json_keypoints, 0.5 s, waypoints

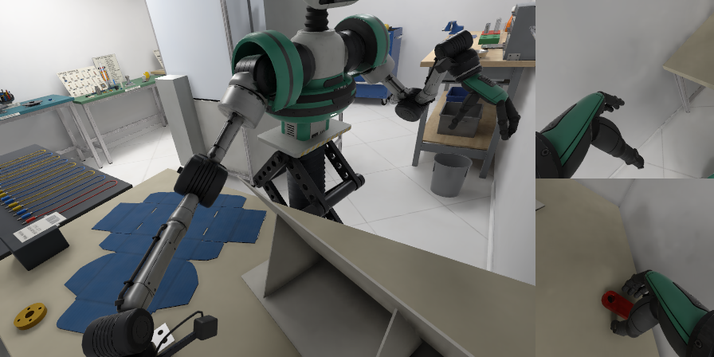R 397 -726 817, -1 0 -100, 93 -36 -1, 60, tips 15 10 125, 21 84 126, 4 84 125, -12 85 122, -27 86 109. L 424 166 1015, 0 0 -100, -100 0 0, 96, tips 15 12 123, 21 -106 124, 4 -106 125, -12 -107 122, -28 -104 102. Base. Camera 588 -668 1333, -68 53 -51, 66 74 -11
{"right": {"points": [397.8, -726.3, 937.1, 359.8, -711.8, 817.5, 434.0, -740.1, 816.8], "thumb": [15.0, 9.8, 124.6], "index": [20.9, 84.3, 125.7], "middle": [4.1, 84.2, 125.3], "ring": [-12.4, 84.8, 121.7], "little": [-27.4, 86.4, 108.9]}, "left": {"points": [424.8, 165.8, 1135.5, 366.4, 165.9, 1015.7, 482.4, 165.9, 1015.3], "thumb": [15.1, 12.0, 123.1], "index": [21.1, -105.7, 124.2], "middle": [4.0, -106.2, 125.3], "ring": [-12.5, -106.9, 121.5], "little": [-28.1, -104.4, 102.2]}, "base": [0.0, 0.0, 0.000]}

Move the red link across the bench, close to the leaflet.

{"right": {"points": [397.7, -726.4, 937.2, 375.5, -717.8, 817.4, 418.2, -734.1, 817.0], "thumb": [15.0, 26.3, 124.7], "index": [20.9, 64.1, 125.7], "middle": [4.1, 64.5, 125.4], "ring": [-12.4, 65.1, 121.8], "little": [-27.4, 65.1, 109.0]}, "left": {"points": [424.7, 165.8, 1135.5, 366.4, 165.8, 1015.7, 482.4, 165.8, 1015.3]}, "base": [0.1, 0.0, 0.000]}
